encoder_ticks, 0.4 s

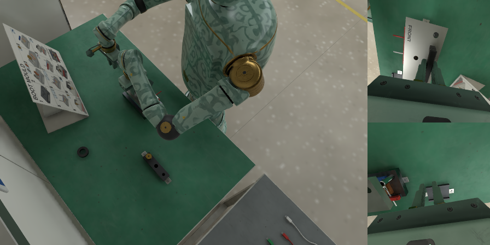R joints 45 34 -47 105 104 -136 -105, 440 -200 112, -1 0 -100, 43 -90 -1, 18. L joints 66 10 -75 101 110 -130 63, 387 -9 150, 0 1 -100, 92 38 0, 14. Torso joints 373. Base. Camera 495 605 1162, -23 -36 -90, -93 35 10
2561,2435,1512,3243,3233,500,856,18,2798,2163,1193,3197,3297,565,2768,14,373,0,0,2048

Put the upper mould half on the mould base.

2558,2435,1514,3242,3230,502,853,18,2776,2155,1193,3182,3269,577,2749,0,374,0,0,2048
